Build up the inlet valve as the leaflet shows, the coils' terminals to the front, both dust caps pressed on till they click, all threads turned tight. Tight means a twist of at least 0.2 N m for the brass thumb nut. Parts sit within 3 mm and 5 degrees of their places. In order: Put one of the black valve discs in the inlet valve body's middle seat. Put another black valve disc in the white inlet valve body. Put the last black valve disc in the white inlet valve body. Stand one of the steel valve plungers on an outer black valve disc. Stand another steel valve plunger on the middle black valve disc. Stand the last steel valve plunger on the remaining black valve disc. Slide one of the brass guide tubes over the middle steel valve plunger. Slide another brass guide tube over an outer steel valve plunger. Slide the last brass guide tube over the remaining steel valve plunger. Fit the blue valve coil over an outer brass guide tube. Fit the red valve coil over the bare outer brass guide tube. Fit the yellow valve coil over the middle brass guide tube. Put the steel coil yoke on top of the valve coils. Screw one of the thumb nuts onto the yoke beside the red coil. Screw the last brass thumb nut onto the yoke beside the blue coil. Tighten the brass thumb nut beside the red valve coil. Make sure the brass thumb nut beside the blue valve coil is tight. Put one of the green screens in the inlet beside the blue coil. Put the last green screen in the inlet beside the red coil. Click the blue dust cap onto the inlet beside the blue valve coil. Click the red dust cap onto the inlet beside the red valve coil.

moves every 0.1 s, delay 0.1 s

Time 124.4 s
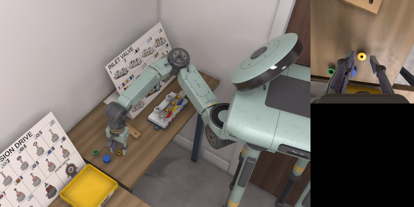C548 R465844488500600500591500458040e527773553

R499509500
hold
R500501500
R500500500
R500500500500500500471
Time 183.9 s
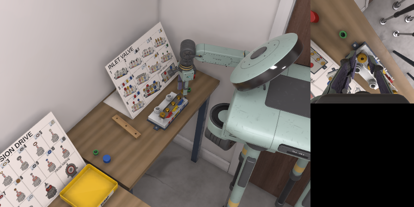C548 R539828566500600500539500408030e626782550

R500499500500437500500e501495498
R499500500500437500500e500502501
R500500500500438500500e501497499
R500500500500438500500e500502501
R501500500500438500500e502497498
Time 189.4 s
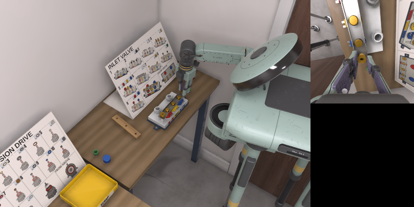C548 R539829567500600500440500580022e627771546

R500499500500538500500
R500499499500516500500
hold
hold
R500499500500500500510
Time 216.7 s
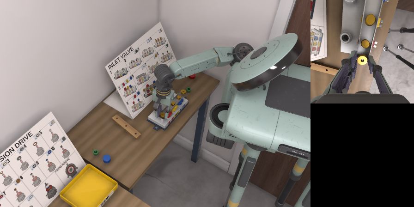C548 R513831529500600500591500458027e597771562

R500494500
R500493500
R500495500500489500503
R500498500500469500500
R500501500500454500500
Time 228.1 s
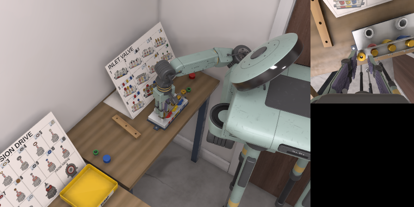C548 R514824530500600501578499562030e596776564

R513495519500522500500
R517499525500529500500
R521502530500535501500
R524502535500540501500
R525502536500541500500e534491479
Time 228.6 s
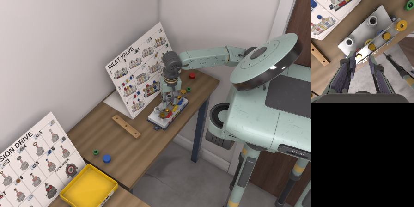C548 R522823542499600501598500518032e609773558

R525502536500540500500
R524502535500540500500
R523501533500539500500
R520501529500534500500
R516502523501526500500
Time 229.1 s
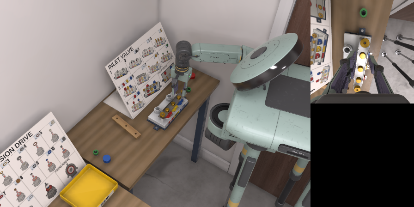C548 R534824560499600500586500449032e623770548

R511505516501518500500
R507508510501511500500
R503508505500505500500
R501505501
R500502500
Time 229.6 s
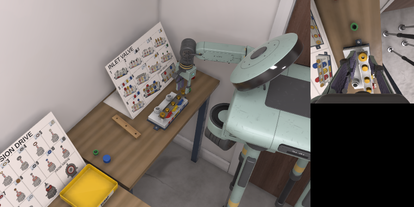C548 R539827567499600500571501430032e627769545

hold
hold
hold
R500504499500500499497
R500508499
R500508499
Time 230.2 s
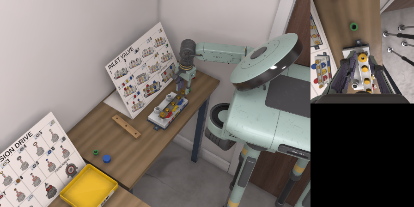C548 R539828566500600500571500430030e627770545

R500506500
R500503500
R500502500
hold
hold
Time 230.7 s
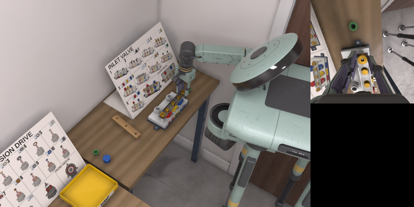C548 R539831566500600500571500430029e627771546

hold
R500500500500501500471
hold
R500500500500500500500
hold
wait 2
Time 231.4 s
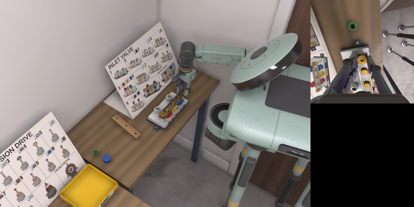C548 R539831566500600500571500430023e627771546

hold
hold
R499500501500508501500e501504501
R500500501500522501500e501507502
R500500501500534500500
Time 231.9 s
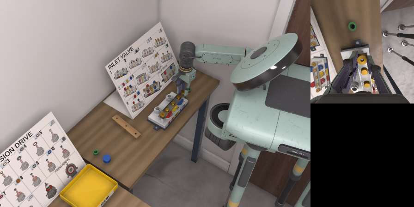C548 R539831566500600500569500427022e627771546

R500500501500539500500e500493497
R500500500500535500500e500500500
R499500501500524501500e501509503
R499500501500517500500
R499500501501514500500
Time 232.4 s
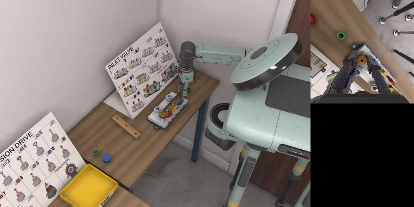C548 R539831566500600500522500403022e627772546

R499500501501514500500
R500500501500513501500
R500500501500510501500
R500500501500506500500
hold
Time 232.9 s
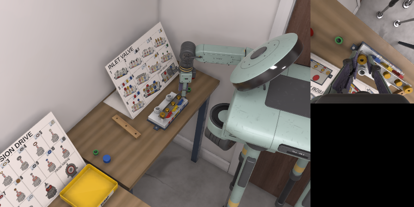C548 R539831566499600500501500400022e627771545

hold
R500500500501501500510
R500500500501500500505
R500500500500500500500
hold
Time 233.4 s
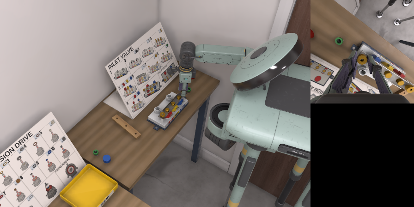C548 R539831566500600501499501400027e627770545

R500499500
R500497500
R500495500
R500494500
R500494500
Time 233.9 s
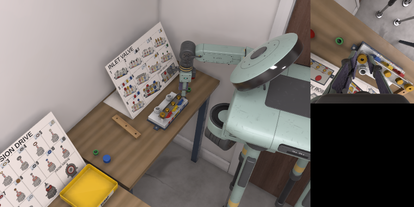C548 R539830566500600500499500400027e627770545

R500496500
hold
hold
R501493501500499500500
R501487502500498500512
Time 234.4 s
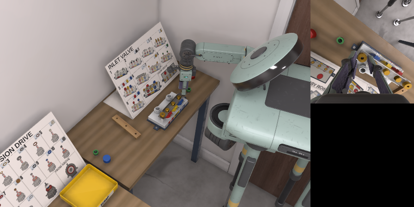C548 R539828566500600500499500400027e627769545

R504487507500494500500
R506492513500488500500
R510499521500481500500
R512504526500475499500
R514509530500472499500
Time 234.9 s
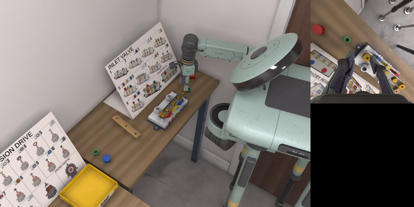C548 R541823571499600500515500401039e628771545

R514513530500473500500
R512521525500478500500
R508528517501484500500
R503529509501491500500
R502527504501496500500
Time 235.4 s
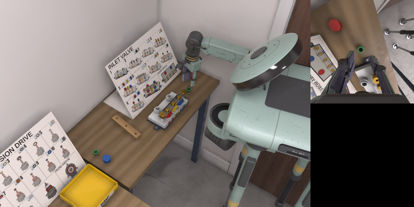C548 R547832585500600500554500416039e629782548

R500518501
R500509500
hold
hold
hold
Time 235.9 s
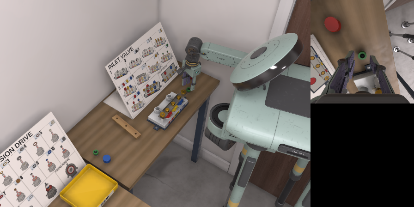C548 R548840586500600500557501418039e630786548

R500504500
R500509500
R500513500
R500512500500499500500
R500509500
R500505500
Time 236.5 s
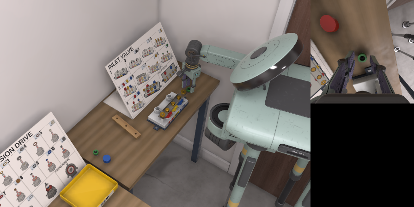C548 R548845586500600500557500418039e630788548

hold
hold
R500500500500500500472
hold
hold
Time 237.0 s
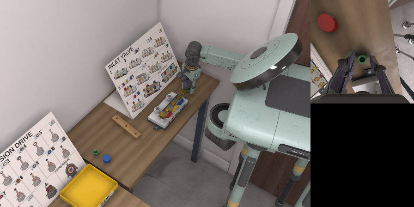C548 R548846586500600500558501418038e630789548

hold
hold
hold
hold
hold
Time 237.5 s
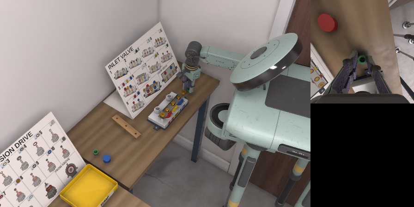C548 R548846586500600500558501418023e630789548

hold
hold
R500491500
R499480499
R497467498500497500500
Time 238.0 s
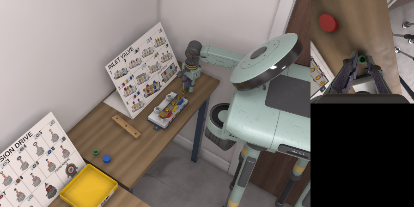C548 R548844586500600500558501418022e630788548

R493460495499492500500
R488461491499484499500
R481469486500476499500
R474479480500467500500
R468489476500461500500
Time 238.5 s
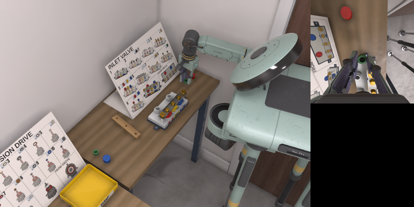C548 R542826581500600501577500437022e626780550

R466495475500458500500e476488512
R466497475500457500500e476487511
R472499478499463500500
R476504482499470500500
R484514489500481500500
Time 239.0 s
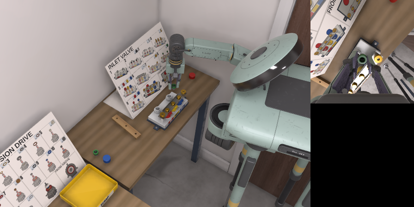C548 R526824569500600500600500502022e615777556

R490521493500488500500
R496519497500494501500
R499513499
R500507500
hold
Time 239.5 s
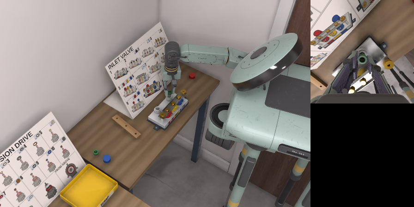C548 R522832566500600500598500518022e611782560

R500501500
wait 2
R500501499
R500503499
R500505499
R500506499
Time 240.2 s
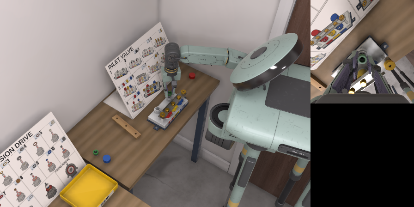C548 R522833566500600500598500518022e612783560

R500505500
R500505500
R500506500
R500506500
R500505500
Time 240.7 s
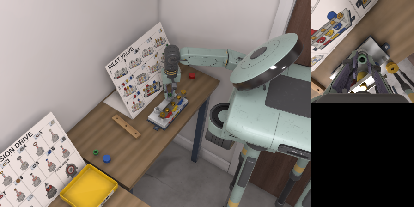C548 R522836566500600500598500518022e612785560

hold
hold
R500500500
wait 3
R500500500500500500510
R500500500500500500508
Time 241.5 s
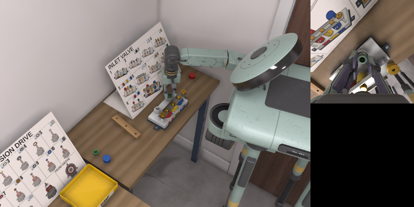C548 R522836566500600500598500518022e612785560

hold
hold
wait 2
R499493499
R497487497500500500508
R491486491
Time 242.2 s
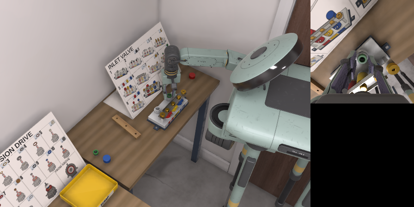C548 R522836566500600500598500518031e612785560

R483491484
R473498475
R466502469500499499500
R462504464
R461505463499499500500
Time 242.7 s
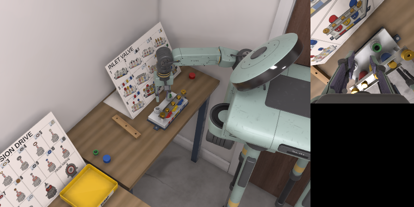C548 R511832556500600500598500518039e601780564

R461505462499498501500
R461505462
R461504463500499501500
R459504462500499501500
R460505462
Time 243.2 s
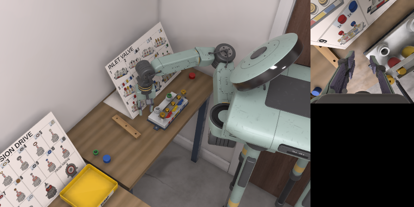C548 R491834537501600500598499520039e576777567

R461505463500499501500
R461504463500498501500
R461504463
R460505463
R460505463499499500500
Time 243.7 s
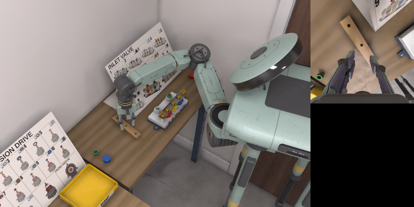C548 R471837517501600500597499523039e548776563

R460504462
R461504462500498501500
R461505463
R463505466500499501500
R469504471
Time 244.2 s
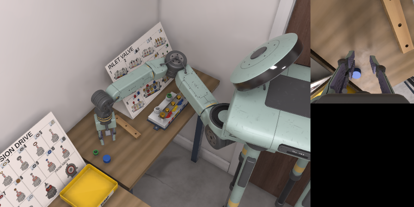C548 R450839498501600500597499525039e522777552

R476502478500499501500
R486501487
R493501494
hold
hold
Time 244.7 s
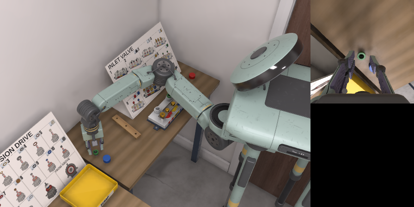C548 R439841488501600500597499526039e511778542

hold
R500504500
R500508500
R499511500
R499512499
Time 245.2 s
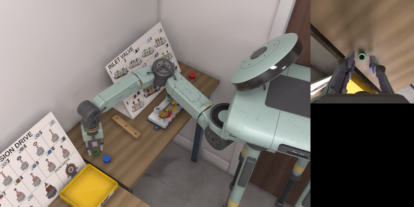C548 R439842488500600500597500526039e511779543

R499509499
R500505500
hold
hold
R500500500500500500472
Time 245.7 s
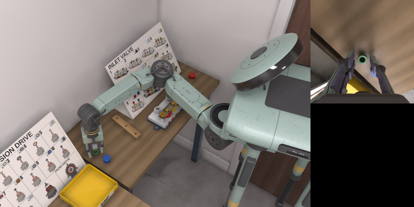C548 R439846487500600500597500526039e510781543

hold
hold
hold
hold
hold
